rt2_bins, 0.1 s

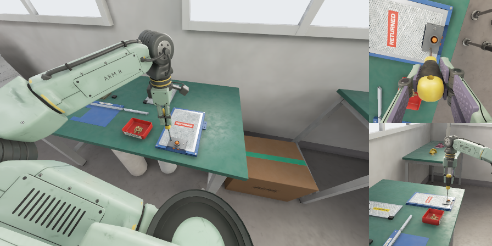R 559 168 187, 0 0 -100, -98 -19 0, 31. Base. Head 13 47. Camera 234 18 530, 67 16 -73, 23 -97 0

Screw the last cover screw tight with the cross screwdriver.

0 129 128 128 128 128 94 209 128 128 128 128 128
